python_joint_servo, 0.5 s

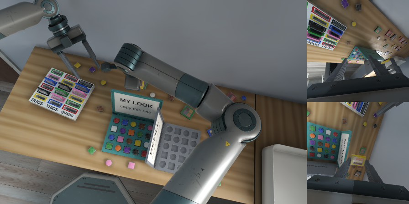R joints 88 39 -87 110 -106 90 -22, 638 -193 235, 26 -6 -96, 97 4 25, 55. L joints 86 20 -89 65 124 -86 73, 648 19 234, -40 -47 -79, 55 -81 21, 82. Torso joints 709. Camera 251 -254 978, 38 -2 -93, 14 -99 7
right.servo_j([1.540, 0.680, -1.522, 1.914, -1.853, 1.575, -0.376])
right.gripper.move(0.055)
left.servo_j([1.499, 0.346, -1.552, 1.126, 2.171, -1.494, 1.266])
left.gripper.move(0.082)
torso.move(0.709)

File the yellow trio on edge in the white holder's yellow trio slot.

right.servo_j([1.542, 0.676, -1.554, 2.195, -2.097, 1.511, -0.458])
right.gripper.move(0.044)
left.servo_j([1.473, 0.262, -1.492, 0.958, 2.351, -1.571, 1.472])
